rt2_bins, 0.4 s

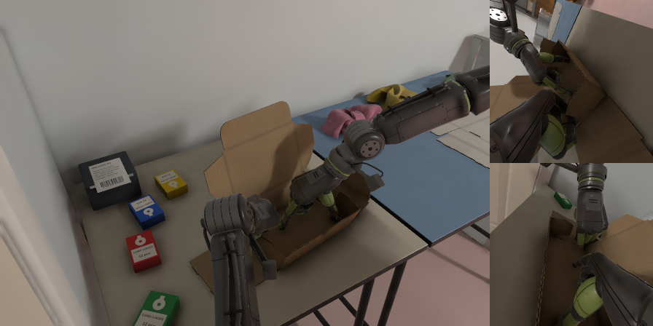R 514 68 12, 2 1 -100, 38 92 2, 75, tips 13 -16 120, 15 104 124, 6 44 74, -10 40 66, -21 39 60. L 540 197 21, 47 4 -88, -9 100 0, 0, tips 13 -35 107, 20 -49 108, 7 -45 59, -10 -43 56, -22 -42 50. Base. Camera 71 494 616, 69 -42 -59, -54 -84 -3

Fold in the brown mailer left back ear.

0 128 128 128 128 128 128 97 128 129 128 128 128 128 128 128 128 128 128 128 128 128 128 127 127 126 128 128 128 255 128 128 128 128 128 128 128 128 128 128 128 128 128 128 128 128 128 128
